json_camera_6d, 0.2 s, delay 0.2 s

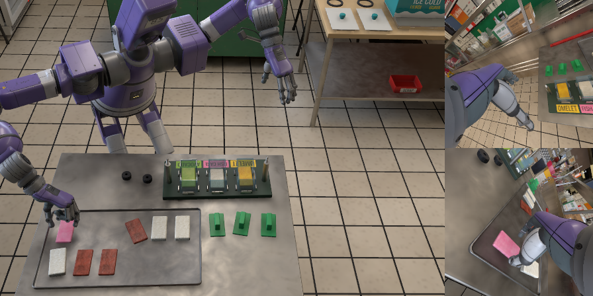R -477 226 1400, -1 92 39, 100 -1 5, 34, tips 15 12 125, 15 80 126, 6 43 74, -10 41 66. L 162 -180 1456, -3 71 70, -50 -62 61, 96, tips 15 12 123, 21 -106 124, 4 -106 125, -13 -107 122. Base. Camera 2019, 3 -71 -70
{"right": {"position": [-0.477, 0.226, 1.400], "rotation": [-0.052, -0.393, 0.918, 0.999, -0.011, 0.052], "gripper": 0.034, "thumb": [0.015, 0.012, 0.125], "index": [0.015, 0.080, 0.126], "middle": [0.006, 0.043, 0.074], "ring": [-0.010, 0.041, 0.066]}, "left": {"position": [0.162, -0.180, 1.456], "rotation": [-0.867, 0.332, -0.371, -0.497, -0.617, 0.610], "gripper": 0.096, "thumb": [0.015, 0.012, 0.123], "index": [0.021, -0.106, 0.124], "middle": [0.004, -0.106, 0.125], "ring": [-0.013, -0.107, 0.122]}, "base": [0.000, 0.000, 0.000]}

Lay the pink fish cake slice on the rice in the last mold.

{"right": {"position": [-0.477, 0.245, 1.419], "rotation": [-0.052, -0.393, 0.918, 0.999, -0.011, 0.051], "gripper": 0.026, "thumb": [0.015, 0.018, 0.125], "index": [0.015, 0.074, 0.126], "middle": [0.006, 0.043, 0.074], "ring": [-0.010, 0.041, 0.065]}, "left": {"position": [0.162, -0.180, 1.456], "rotation": [-0.867, 0.333, -0.371, -0.497, -0.617, 0.610], "gripper": 0.096, "thumb": [0.015, 0.012, 0.123], "index": [0.021, -0.106, 0.124], "middle": [0.004, -0.106, 0.125], "ring": [-0.013, -0.107, 0.122]}, "base": [0.000, 0.000, 0.000]}
